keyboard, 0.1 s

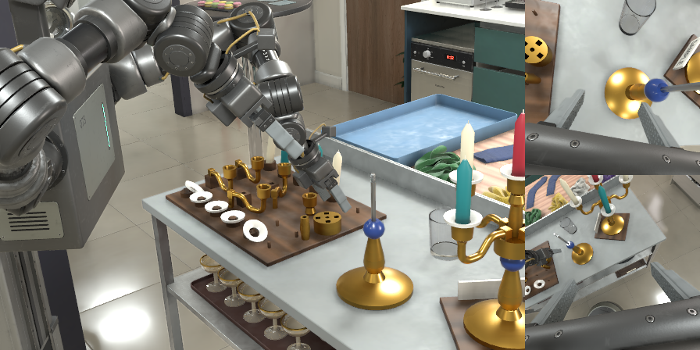R -2 363 1024, 56 78 28, 35 8 -93, 110. L 113 688 1472, 45 88 13, 43 -8 -90, 81. Camera 889, -3 39 92, 100 7 0

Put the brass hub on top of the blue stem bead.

L> a1 f5 w10 q4 j2
